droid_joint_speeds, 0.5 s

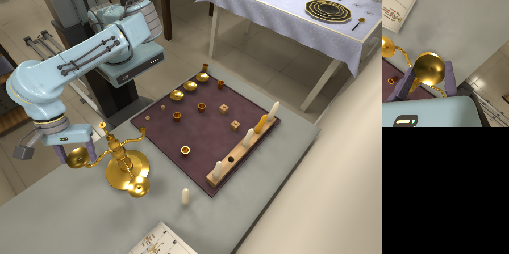R joints 3 67 -86 84 -69 -84 -26, 555 -435 201, 34 -28 -90, -63 -78 1, 60. Torso joints 480. Camera 941 -390 684, -39 42 -82, 72 70 2

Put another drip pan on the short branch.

[0.00, 0.03, 0.02, 0.03, 0.02, 0.03, -0.04, 0.30, 0.000]
